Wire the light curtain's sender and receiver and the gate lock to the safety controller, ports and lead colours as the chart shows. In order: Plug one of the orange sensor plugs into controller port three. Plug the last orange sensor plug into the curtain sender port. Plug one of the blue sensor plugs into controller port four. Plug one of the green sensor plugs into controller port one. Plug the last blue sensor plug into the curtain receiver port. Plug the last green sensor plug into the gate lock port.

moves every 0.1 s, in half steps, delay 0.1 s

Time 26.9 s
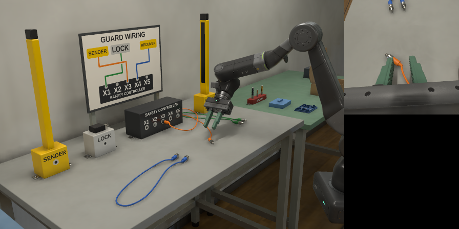C518 R534626595459567438417500555029e620535581

R506500498500496500500
hold
R501498498
hold
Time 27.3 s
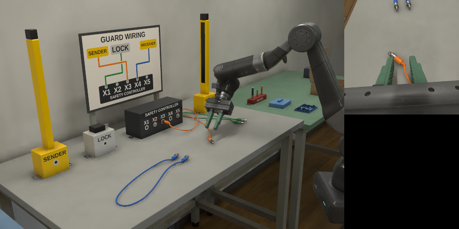C518 R535627595460567437416500554029e620536582

R499498496500494500500
R498498494500486500500
R496500495500480500500
R496500493500478500500
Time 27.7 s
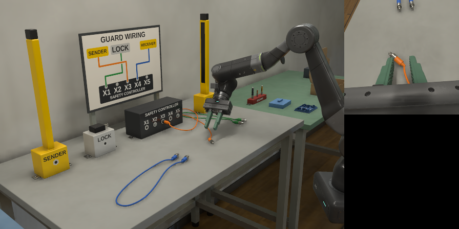C518 R534627594465567435412500548029e618537582

R495500491500474500500
R493500490500470500500
R493504490500466500500
R495506489500464500500
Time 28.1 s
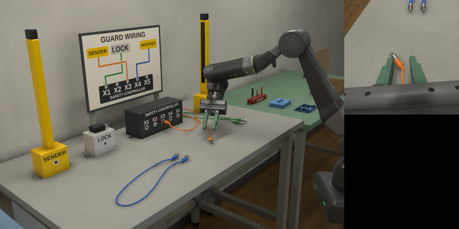C518 R533627593479567429404500529029e612541584

R499508490500464500500
R503510487500464500500
R506512490500464500500
R508512492498466501500
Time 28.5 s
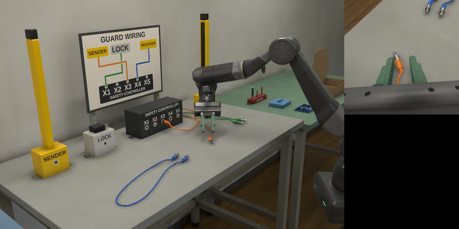C518 R532630591501567426400500499029e601549586

R509512493500472500500
R509512493500476500500
R506514492500482500500
R505518488500488500500
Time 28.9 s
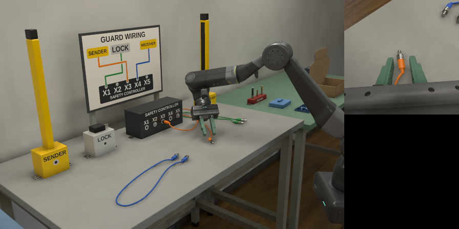C518 R534632590514567427402500482029e597552586

R505522488
R506522490
hold
R501502498
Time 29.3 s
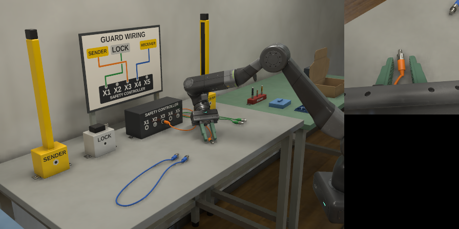C518 R534637588517567427402500478029e595554585

hold
R501500498501500502471
hold
hold
hold
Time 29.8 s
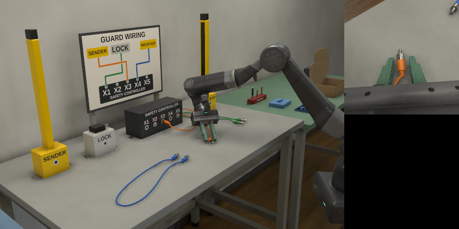C518 R534637587516567427402500478013e595554585

R502498499
hold
hold
hold
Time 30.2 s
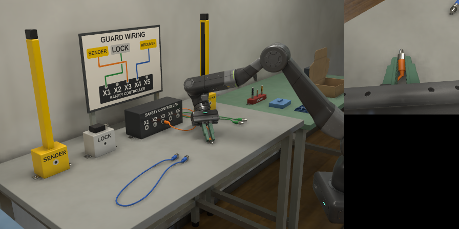C518 R534637588516567428402500478013e595554585

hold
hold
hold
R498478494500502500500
